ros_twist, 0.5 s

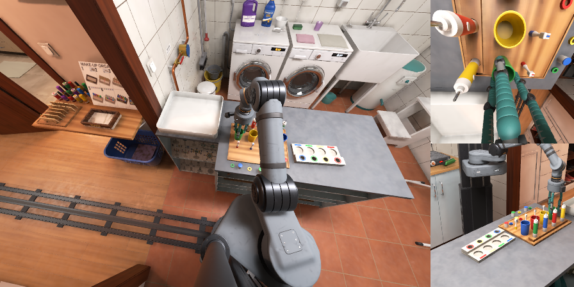R 512 381 75, 0 0 -100, -26 -97 0, 52. Base. Camera -5 207 839, 41 29 -87, 57 -82 0

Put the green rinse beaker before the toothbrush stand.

twist: {linear: {x: 0.005, y: -0.017, z: 0.138}, angular: {x: 0.00, y: 0.00, z: 0.00}}
gripper: {position: 0.049}
cmd_vel: {linear: {x: 0.000, y: 0.000}, angular: {z: 0.000}}
